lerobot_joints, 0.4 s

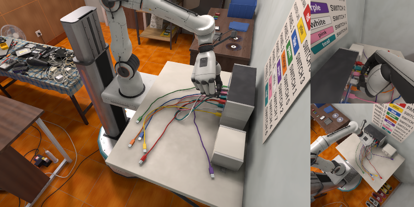R joints -6 -7 118 -65 71 112, 574 -90 113, 46 0 -89, -10 -99 -6, 0, tips 24 54 155, 26 78 157, 9 62 105, -14 57 94, -31 56 85. Torso joints 369. Base. Camera 557 -735 698, -29 62 -73, 93 37 -5
{"j1.pos": -6.3, "j2.pos": -6.8, "j3.pos": 117.9, "j4.pos": -65.5, "j5.pos": 71.4, "j6.pos": 112.5, "grip.pos": 0, "thumb_x.pos": 24.3, "thumb_y.pos": 54.1, "thumb_z.pos": 155.1, "index_x.pos": 26.4, "index_y.pos": 77.9, "index_z.pos": 156.7, "middle_x.pos": 8.9, "middle_y.pos": 61.8, "middle_z.pos": 104.9, "ring_x.pos": -14.2, "ring_y.pos": 56.9, "ring_z.pos": 93.8, "little_x.pos": -30.6, "little_y.pos": 55.8, "little_z.pos": 84.7, "t1.pos": 368.6, "forward.pos": 0.0, "left.pos": 0.0, "turn_left.pos": 0.0}

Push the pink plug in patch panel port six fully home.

{"j1.pos": -6.5, "j2.pos": -5.3, "j3.pos": 116.5, "j4.pos": -65.6, "j5.pos": 71.6, "j6.pos": 112.4, "grip.pos": 0, "thumb_x.pos": 25.0, "thumb_y.pos": 58.4, "thumb_z.pos": 153.1, "index_x.pos": 26.6, "index_y.pos": 74.1, "index_z.pos": 155.8, "middle_x.pos": 8.9, "middle_y.pos": 61.9, "middle_z.pos": 102.9, "ring_x.pos": -14.2, "ring_y.pos": 56.9, "ring_z.pos": 91.8, "little_x.pos": -29.6, "little_y.pos": 55.8, "little_z.pos": 82.7, "t1.pos": 368.3, "forward.pos": -0.1, "left.pos": 0.0, "turn_left.pos": 0.0}
